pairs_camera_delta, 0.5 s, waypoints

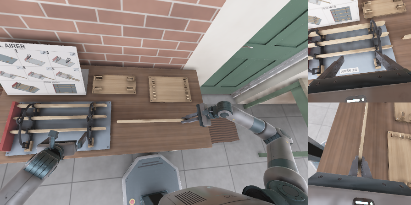R 188 114 914, -68 30 67, -7 -93 35, 11. L -418 166 719, -20 -16 97, 98 -1 20, 128. Base. Camera 1755, 18 -36 -92

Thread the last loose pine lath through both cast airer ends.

R: position x=-68 y=+97 z=-48 rotation rx=-0.1 ry=-0.8 rz=-0.2 grip=-11 | L: position x=+0 y=+0 z=+0 | base forward=+0 left=+0 turn_left=+0.0
